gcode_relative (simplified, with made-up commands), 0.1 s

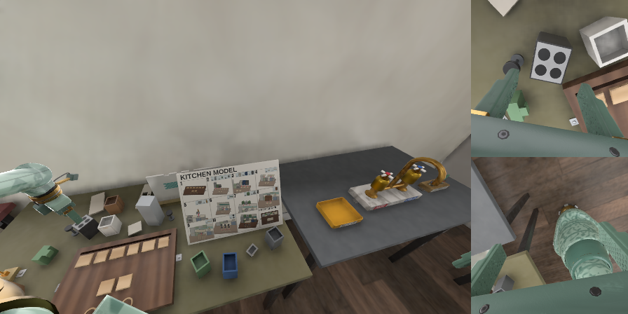R 309 -425 303, 0 0 -100, -93 -36 0, 110. L 259 724 132, -1 0 -100, -13 -99 0, 70. Base. Head 16 38. Camera 111 25 685, 76 22 -61, 28 -96 0

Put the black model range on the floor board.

T2 G91 G1 X0.0 Y0.2 Z-4.7
